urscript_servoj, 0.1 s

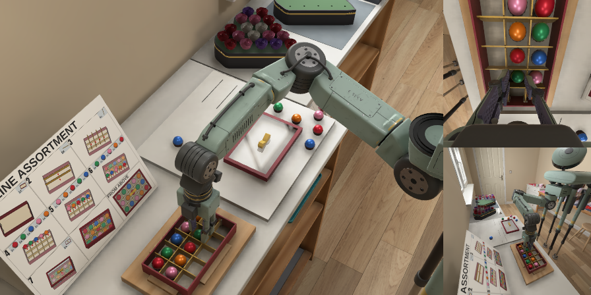R joints 15 106 -93 101 105 -84 -5, 640 297 67, 0 0 -100, 100 -2 0, 30. Torso joints 606. Base. Camera 221 900 1183, 34 -57 -75, -86 -51 0
servoj([0.2667, 1.8417, -1.6197, 1.7585, 1.8285, -1.4742, -0.0823])
rq_move(191)
set_torso([0.606])
set_base([0.000, 0.000, 0.0000])

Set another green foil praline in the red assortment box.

servoj([0.2669, 1.8418, -1.6193, 1.7586, 1.8284, -1.4743, -0.0799])
rq_move(186)
set_base([0.000, 0.000, -0.0001])
